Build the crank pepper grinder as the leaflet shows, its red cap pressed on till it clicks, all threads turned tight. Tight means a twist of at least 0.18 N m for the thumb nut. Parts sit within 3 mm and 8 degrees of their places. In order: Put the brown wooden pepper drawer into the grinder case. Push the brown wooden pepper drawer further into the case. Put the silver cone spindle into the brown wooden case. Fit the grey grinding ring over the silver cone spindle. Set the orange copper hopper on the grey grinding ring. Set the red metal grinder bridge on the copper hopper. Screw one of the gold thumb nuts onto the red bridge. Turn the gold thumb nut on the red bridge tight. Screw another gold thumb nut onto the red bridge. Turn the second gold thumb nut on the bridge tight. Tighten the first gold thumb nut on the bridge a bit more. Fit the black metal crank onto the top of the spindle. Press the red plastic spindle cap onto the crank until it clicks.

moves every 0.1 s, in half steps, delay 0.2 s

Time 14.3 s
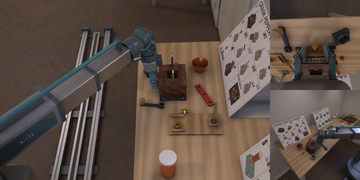C547 R504762511514599499503500600053e479706493

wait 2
R493500500
R486498500
R486488500
R492474498
R499448498
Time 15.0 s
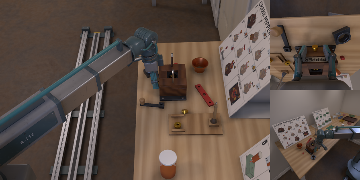C547 R504762511514599499503500600053e478705493

R503422498
R510396491499500503500
R520386479499500503480
R536386464501500504500
R549396450501500504500
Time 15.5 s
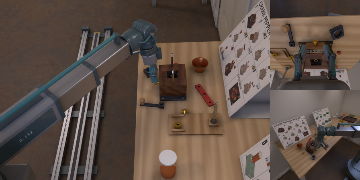C547 R504748510513599499503500600053e479691492

R566412436501500504500
R577432424499500506500
R586452416499500506500
R589468411499500506500
R593482409501502504500
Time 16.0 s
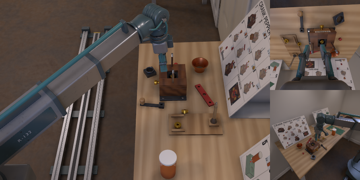C547 R516729498510599500503500600033e493676481

R593494409502502506500
R594504407500502507500
R594512407
R593518409499500506500
R591522410499500506500
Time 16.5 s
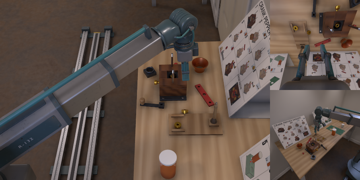C547 R535726479505600500504500600033e513674464

R586526416499500506500
R577526424501500504500
R557522442501500504500
R540516459
R522510478
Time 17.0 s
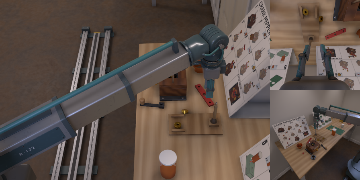C547 R553731461501600500504500600033e531678450

hold
hold
hold
R500508500
R500516500
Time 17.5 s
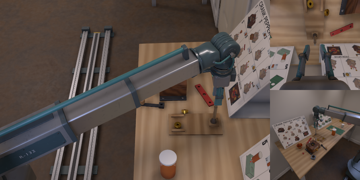C547 R557732458500600500504500600033e534679448

R500532500
R500544500
R500544500
R500536500
R500522500
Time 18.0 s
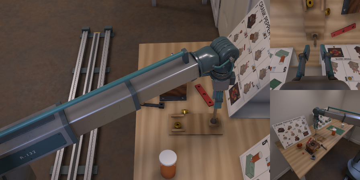C547 R557739458500600500504500600033e534685448

R500512500
hold
hold
R500502500500500500467
hold
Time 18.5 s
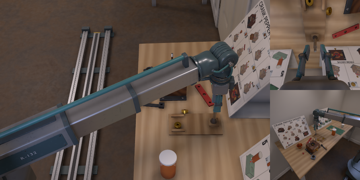C547 R557742458500600500504500600033e534687448

hold
hold
hold
hold
hold
hold
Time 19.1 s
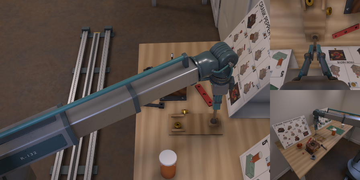C547 R557742458500600500504500600008e534687448

hold
hold
R500486500
R498472504500502500500
R490452514500512500500
R480436531500524500500
